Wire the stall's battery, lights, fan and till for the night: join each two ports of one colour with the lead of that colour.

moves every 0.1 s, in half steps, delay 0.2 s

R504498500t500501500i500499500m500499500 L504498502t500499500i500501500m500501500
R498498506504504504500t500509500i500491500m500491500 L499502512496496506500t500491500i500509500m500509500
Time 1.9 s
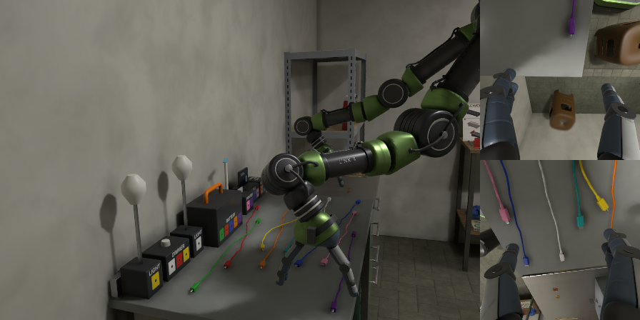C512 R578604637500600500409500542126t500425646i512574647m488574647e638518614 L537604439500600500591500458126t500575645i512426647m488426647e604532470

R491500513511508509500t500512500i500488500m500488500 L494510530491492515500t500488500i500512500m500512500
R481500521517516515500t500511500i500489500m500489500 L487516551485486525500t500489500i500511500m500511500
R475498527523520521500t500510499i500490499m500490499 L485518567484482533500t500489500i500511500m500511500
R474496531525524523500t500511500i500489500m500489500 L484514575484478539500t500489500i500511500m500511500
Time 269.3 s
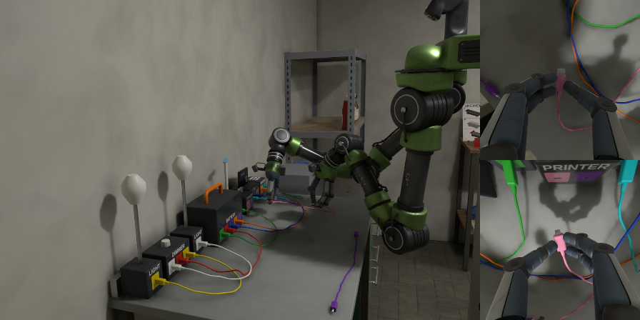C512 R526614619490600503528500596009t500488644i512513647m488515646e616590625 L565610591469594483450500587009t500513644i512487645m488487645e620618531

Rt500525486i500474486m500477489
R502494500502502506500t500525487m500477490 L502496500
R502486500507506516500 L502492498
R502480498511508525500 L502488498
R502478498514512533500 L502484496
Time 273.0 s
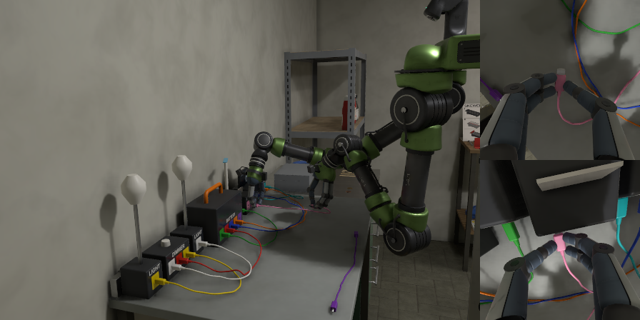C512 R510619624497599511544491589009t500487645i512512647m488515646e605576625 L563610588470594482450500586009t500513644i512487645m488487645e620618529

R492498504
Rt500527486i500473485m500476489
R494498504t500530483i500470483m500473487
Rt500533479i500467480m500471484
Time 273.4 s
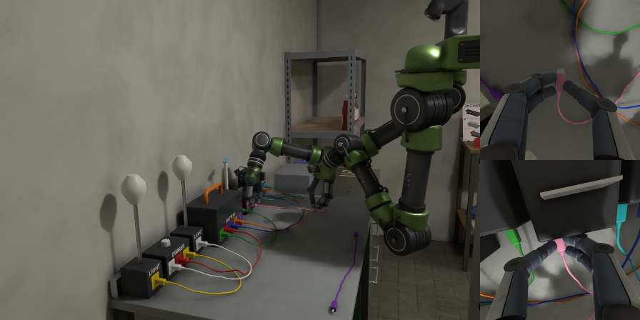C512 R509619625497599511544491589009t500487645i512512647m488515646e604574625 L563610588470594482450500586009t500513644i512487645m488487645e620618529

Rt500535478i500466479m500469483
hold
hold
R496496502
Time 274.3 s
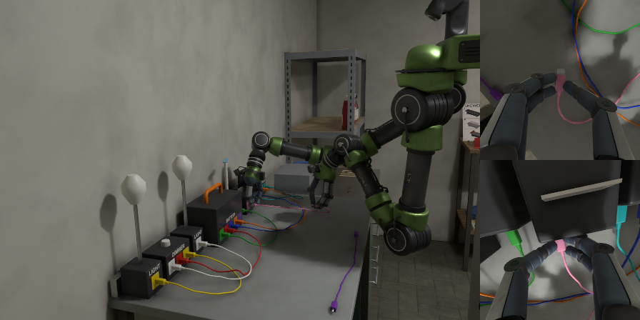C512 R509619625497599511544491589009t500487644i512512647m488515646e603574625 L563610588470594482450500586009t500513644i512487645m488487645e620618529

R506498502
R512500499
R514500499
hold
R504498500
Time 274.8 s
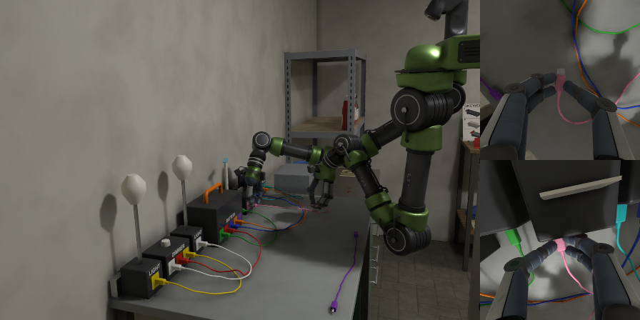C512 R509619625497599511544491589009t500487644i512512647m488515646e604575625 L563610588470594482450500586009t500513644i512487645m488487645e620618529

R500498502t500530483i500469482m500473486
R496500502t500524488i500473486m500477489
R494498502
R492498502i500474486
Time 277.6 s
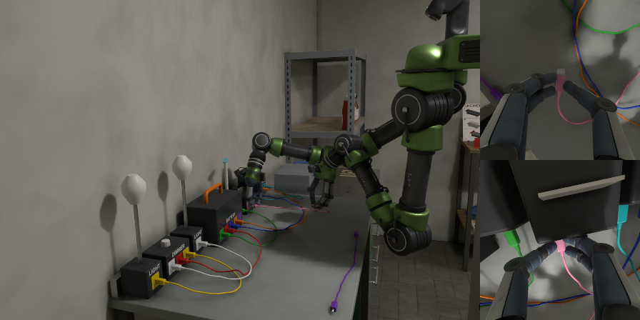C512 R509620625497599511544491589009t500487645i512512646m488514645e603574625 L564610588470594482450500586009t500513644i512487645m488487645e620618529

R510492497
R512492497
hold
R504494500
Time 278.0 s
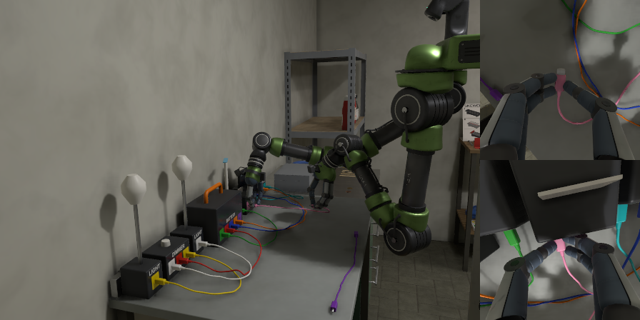C512 R509619625497599511544491589009t500487645i512512646m488514645e604575625 L563610588470594482450500586009t500513644i512487645m488487645e620618529

R500496500
R496498502t500533481i500468481m500471485
R494498502t500528485i500471484m500475488
R494498504t500524488i500474486m500478490
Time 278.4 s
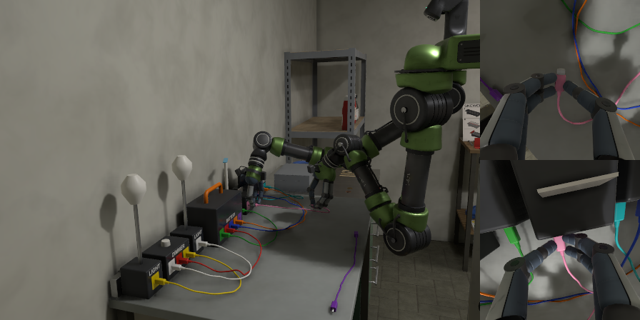C512 R509619625496599511544491589009t500487645i512512646m488514645e604576625 L563610588470594482450500586009t500513644i512487645m488487645e620618529

R492496504t500526487i500472485m500477489
Rt500530483i500470482m500474486
Rt500534479i500467480m500471484
Rt500535478i500466479m500470483
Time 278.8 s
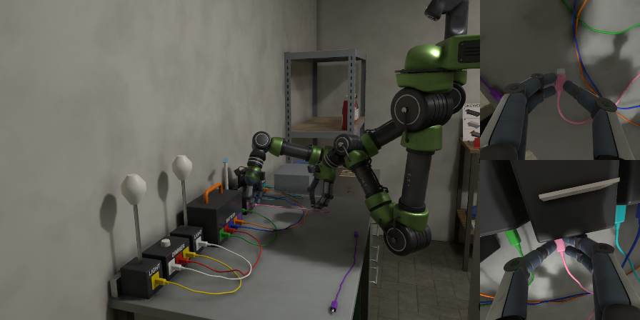C512 R509619625497599511544491589010t500486645i512512646m488514645e604574625 L563610588470594482450500586009t500513644i512487645m488487645e620618529

Rm500470484
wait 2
R494498504500504502500
R492500504500508502500
hold
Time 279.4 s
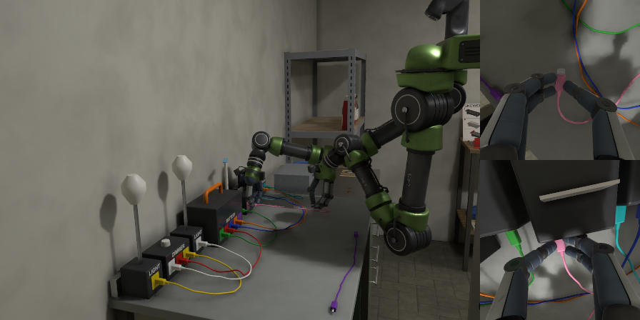C512 R509619625497599511544491589009t500487645i512512646m488514645e603574625 L563610588470594482450500586009t500513644i512487645m488487645e620618529

R490500505
hold
hold
hold
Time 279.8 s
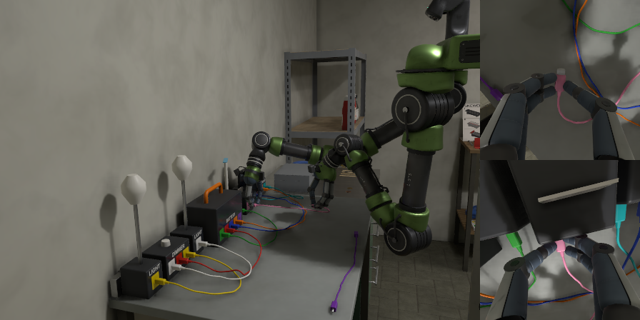C512 R508619625498599511547491588009t500487645i512512646m488514645e603573625 L564610588470594482450500586009t500513644i512487645m488487645e620618529

hold
R492498506502502502500
R490498507502504502500
R488498507
R486498507
Rt500537474i500468482m500471485
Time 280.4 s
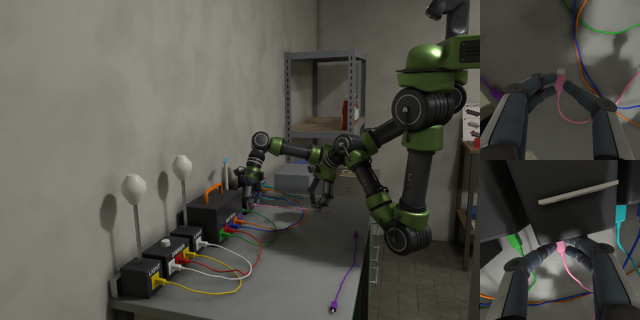C512 R508619625498599511548491587009t500487645i512512646m488514645e603573625 L564610588470594482450500586009t500513644i512487645m488487645e620618529

hold
R490500509
R490500509
hold
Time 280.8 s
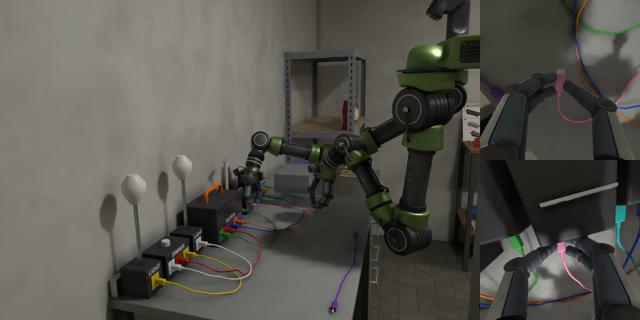C512 R508619625498599511549491587009t500488644i512513647m488515646e602572625 L564610588469594482450500586009t500513644i512487645m488487645e620618529

hold
R488500509500504504500
R487500511500508504500
R485500511
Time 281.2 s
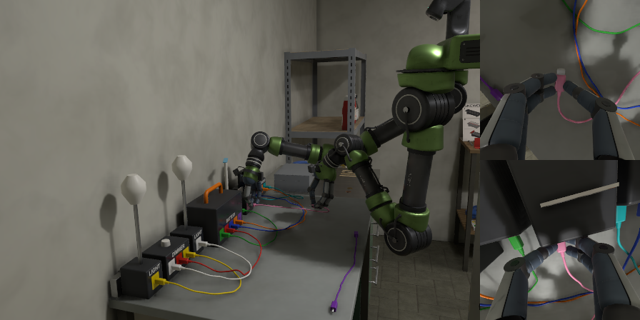C512 R508619625498599511549491587009t500488644i512513647m488515646e602572625 L564610588469594482450500586009t500513644i512487645m488487645e620618529

hold
hold
R485500511
R487498511
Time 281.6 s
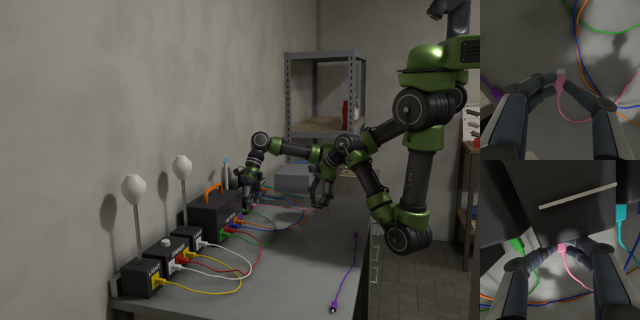C512 R507619625498599511551491585009t500488644i512513647m488515646e602572625 L564610588469594482450500586009t500513644i512487645m488487645e620618529

hold
hold
hold
R494498504t500519490i500482492m500483493
R502498500t500499500i500499500m500499500
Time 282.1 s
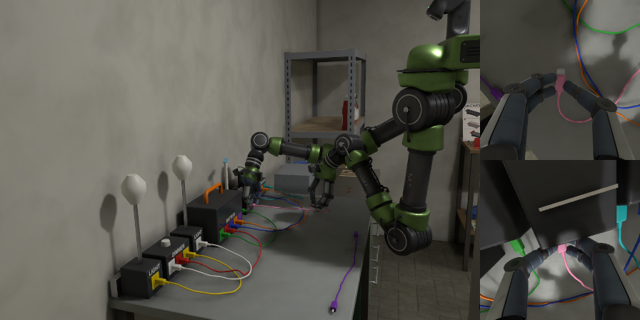C512 R507619625499599511551491585009t500488644i512513647m488516646e602571625 L564610588469594482450500586009t500513644i512487645m488487645e620618529

R502500500t500499500i500501500m500501500
R502500500t500498500i500502500m500502500
R504500500t500498500i500503500m500503500
R506498500
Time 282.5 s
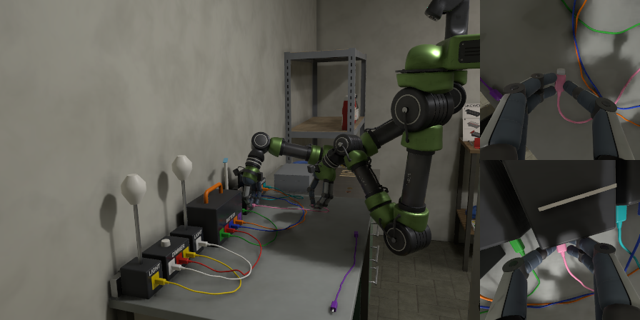C512 R507619625497599511552492585013t500486644i512515647m488518647e603573625 L563610588470594482450500586009t500513644i512487645m488487645e620618529

R508492500500500500500i500502500
R510486499i500502500m500499500
R524474493505500510500m500498500
R543462486507500520500
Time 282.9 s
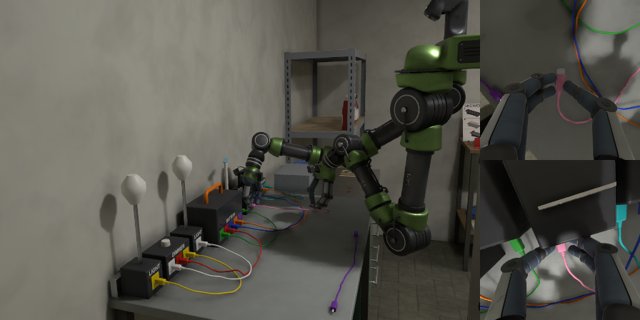C512 R507619625497599512552492585017t500484644i512517647m488520647e603574625 L563610588470594482450500586009t500513644i512487645m488487645e620618529

R571450474511500527500t500499500i500502500
R593440469512500529500t500498501
R605448486509504524500t500497501i500501499
R609460512505508518500t500497501m500501500 Lt500467479i500529484
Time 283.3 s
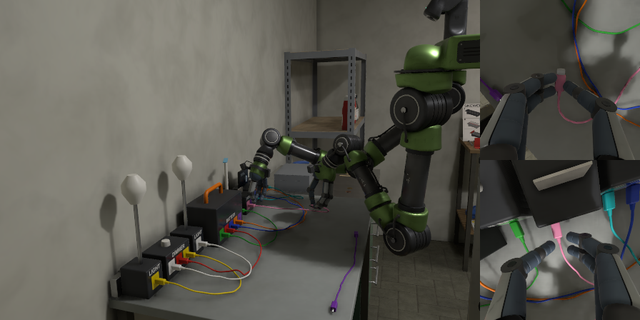C512 R513613623487598515553494585018t500484644i512519647m488518647e610583623 L563610588470594482450500586009t500513644i512487645m488487645e620618529

R616476536503512510500
R623486552502514506500
R631492559502514504500
R637496561502512504500
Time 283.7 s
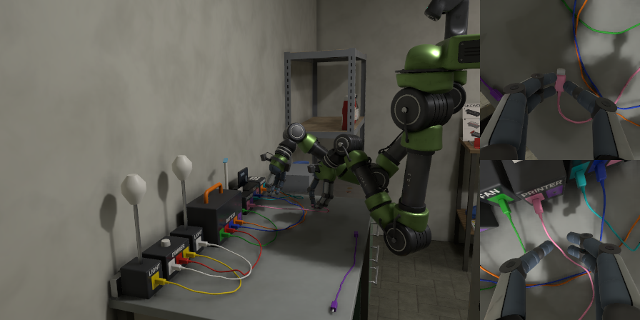C512 R530607624478596519556497583021t500481645i512519646m488519647e624597621 L563610588470594482450500586009t500513644i512487645m488487645e620618529

R639500563500510504500
R637504563500510502500 L504496502500502500500
R635508563500510502500 L507484512498512504500
R635510561500512502500 L510472530497522510500
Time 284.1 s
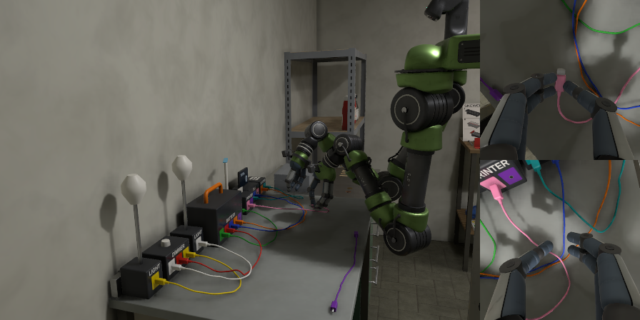C512 R550607634476595521561498579021t500481645i512519646m488519647e638607624 L563610588470594482450500586009t500513644i512487645m488487645e620618529

R635512561502512504500 L507462556495532516500
R631514557502512504500 L500462582493538520500
R619514552502512504500 L488470607493542522500
R600514545502512504500 L476480623493542520500
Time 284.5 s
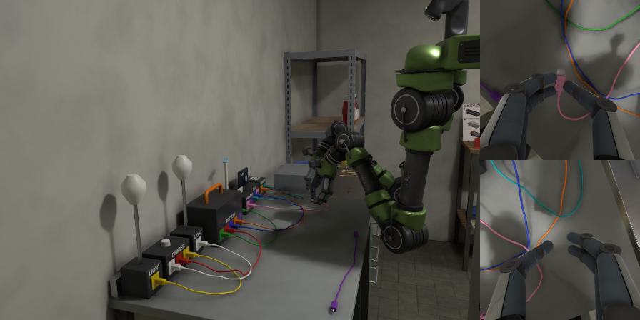C512 R571608644475594522566499575021t500481645i512519646m488519647e654613625 L564606593463592484460499592009t500513644i512487645m488487645e619618532

R568510531 L467492632495540520500
R537506516 L461500634495538518500
L455508633497534518500
L449514631497534516500
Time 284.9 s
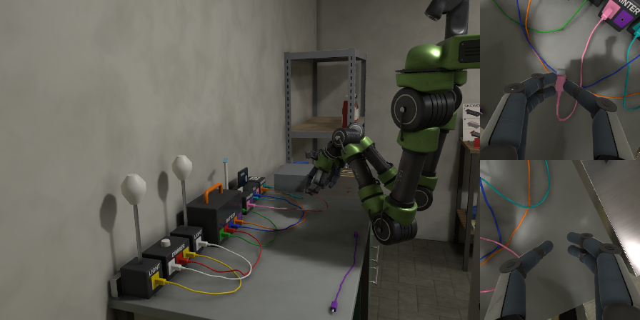C512 R585610651475594525570500571021t500481645i512519646m488519647e668617623 L560603612450586490481500598009t500513644i512487645m488487645e615616542

L443520627497532516500
L438526625497532516500
L434530622497530516500
L432534618497530516500
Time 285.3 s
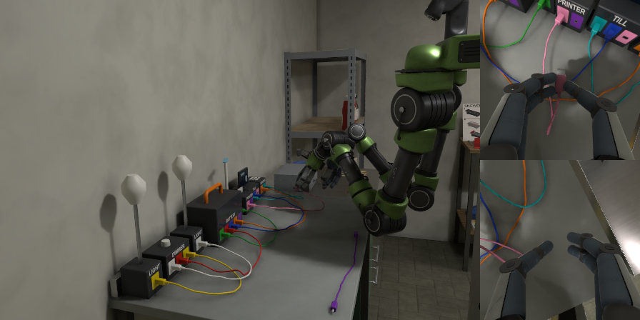C512 R586611651475594525570500571021t500481645i512519646m488519647e670617623 L551606633442581497498502600009t500513644i512487645m488487645e611613552

L428538612497532514500
L425542604497530514500
L427542590497528514500
L434538572499524512500
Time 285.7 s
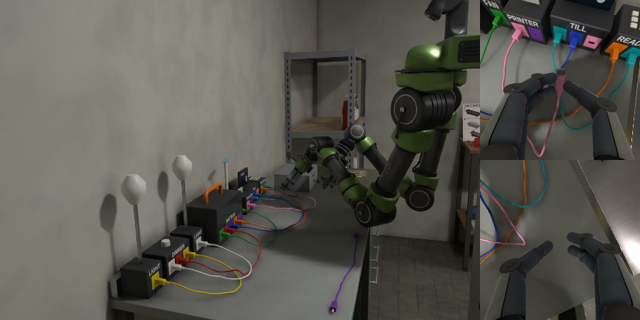C512 R586611651475594525570500571021t500481645i512519646m488519647e670617623 L541611651436576505514506599009t500513644i512487645m488487645e607609561

L454526546500518508500
hold
hold
L498500500
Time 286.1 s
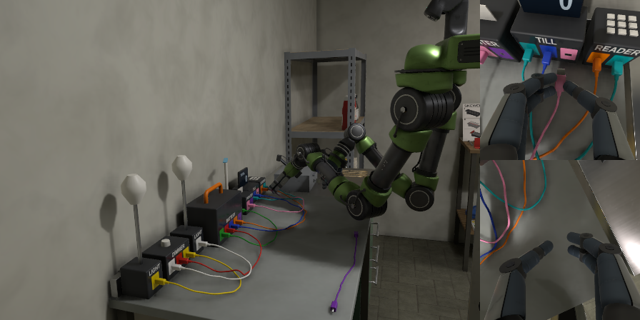C512 R586611651475594525570500571021t500481645i512519646m488519647e670617623 L531616663432573512526509596009t500513644i512487645m488487645e601604567

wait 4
L500498498
R500500496 L500498496
hold
hold
hold
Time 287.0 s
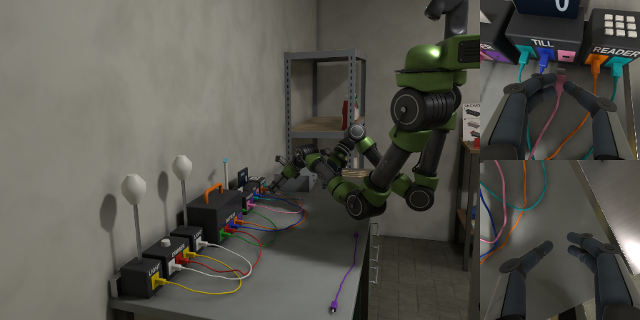C512 R586611651475594525570500571021t500481645i512519646m488519647e670617623 L530617664432572513527508596009t500513644i512487645m488487645e601604567

hold
L496498500495500488500
L490500505493502474500
L484500507488502463500
L482502507488502459500
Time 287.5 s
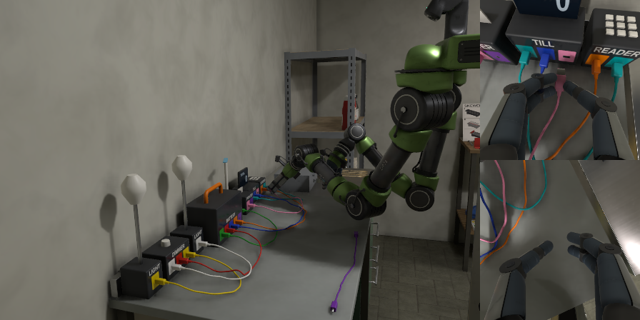C512 R586611651475594525570500571021t500481645i512519646m488519647e670617623 L530617663433573513527508596009t500513644i512487645m488487645e601604567

L482500507488502457500
L482500505488502457500
L482500505488502455500
L482502505486502455500
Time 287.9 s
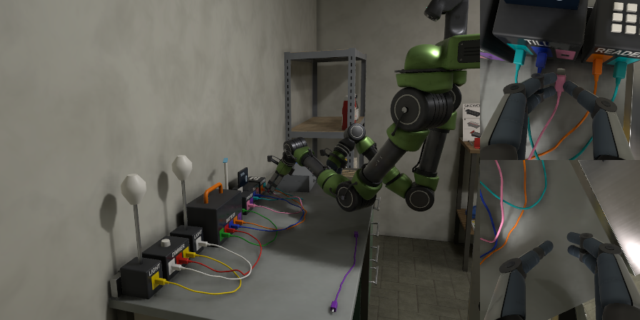C512 R586611651475594525570500571021t500481645i512519646m488519647e670617623 L527618665449586508530508595009t500513644i512487645m488487645e593598574

L482502507486502455500
L480502507488502459500
L480502507492502468500
L480502505
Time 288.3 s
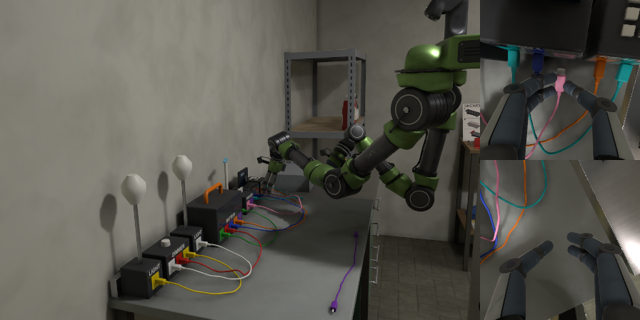C512 R586611651475594525570500571021t500481645i512519646m488519647e670617622 L525619666471596502532508594009t500513644i512487645m488487645e584588580

L482500503
L484500503
R502498498 L488498503
L490500503
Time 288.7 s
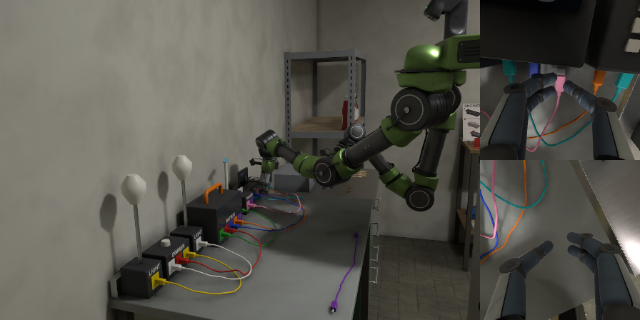C512 R586611651475594525570500571021t500481645i512519646m488519647e670617622 L522619667485599499534507594009t500513644i512487645m488487645e577579584

L492498502
L490498503
hold
hold
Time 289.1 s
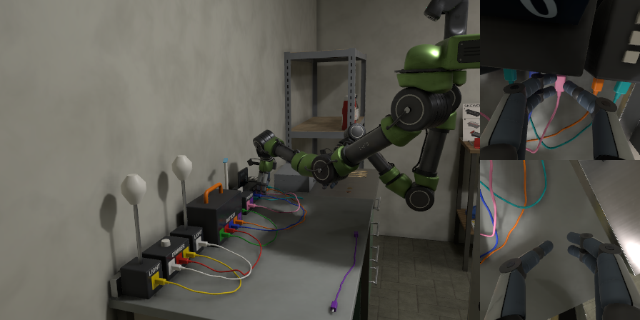C512 R586611651475594525570500571021t500481645i512519646m488519647e670617622 L520620668485599499534506594009t500513644i512487645m488487645e576577584

hold
hold
hold
hold
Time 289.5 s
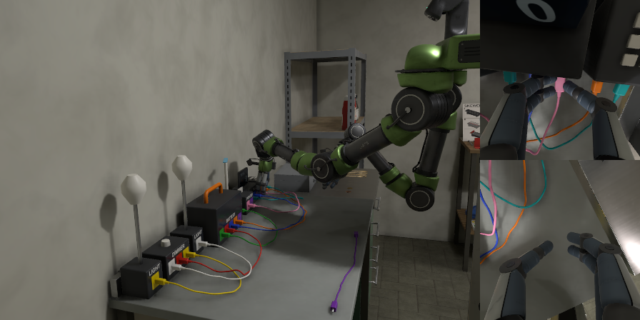C512 R586611651475594525570500571021t500481645i512519646m488519647e670617623 L520620668485599499534506594009t500513644i512487645m488487645e575576585

hold
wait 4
L496498498500498502500
L494498500500490502500
L492498502500482502500
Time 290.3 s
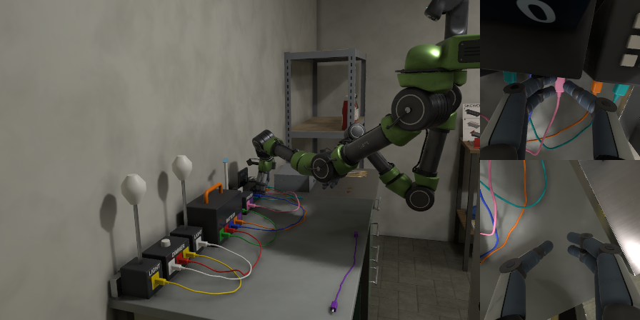C512 R586611651475594525570500571021t500481645i512519646m488519647e670617623 L520620668485599499534506594009t500513644i512487645m488487645e575576585

L490498503500482502500
L488498501
L486498501
L484498501
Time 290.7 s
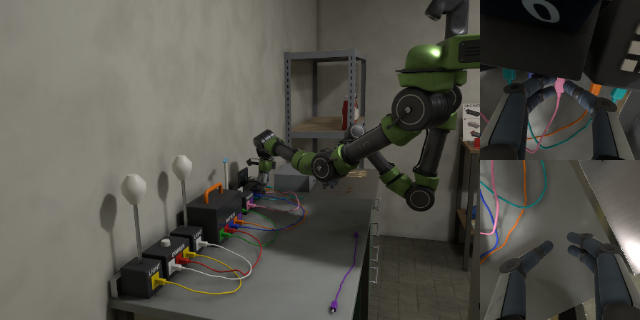C512 R586611651475594525570500571021t500481645i512519646m488519647e670617623 L520620668485599497527507596009t500513644i512487645m488487645e575576585

hold
hold
hold
hold
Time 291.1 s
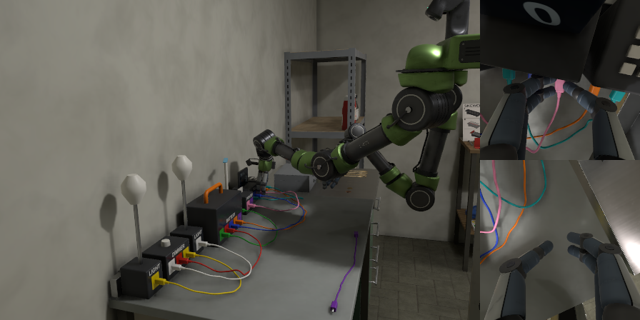C512 R587611651475594525570500571021t500481645i512519646m488519647e670617623 L519620669485599497526507596009t500513644i512487645m488487645e575575586

L484498501502496502500
L482498501502492502500
L480498501t500465476i500529485m500527486
L478498501
hold
